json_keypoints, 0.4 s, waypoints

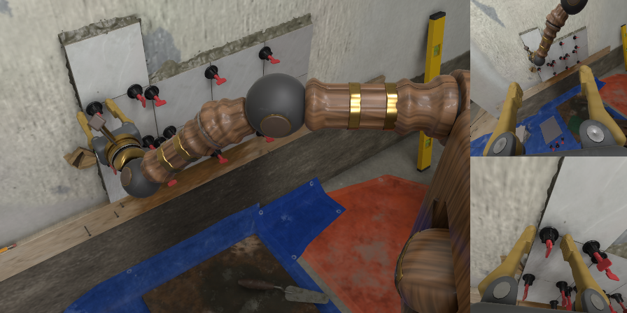R 734 -339 722, 70 -71 0, -71 -70 11, 45. L 378 101 795, 40 -92 -7, -92 -39 -7, 100. Camera 303 345 1373, 15 -68 -72, -98 -20 0
{"right": {"points": [649.9, -253.8, 722.6, 757.1, -316.7, 718.4, 710.8, -362.2, 725.6]}, "left": {"points": [331.1, 210.9, 802.7, 323.4, 77.6, 790.1, 433.6, 124.4, 798.9]}}

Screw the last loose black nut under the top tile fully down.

{"right": {"points": [650.5, -255.6, 722.0, 751.7, -324.4, 718.8, 717.5, -358.1, 725.0]}, "left": {"points": [330.9, 210.9, 802.7, 323.4, 77.5, 790.1, 433.5, 124.5, 799.0]}}
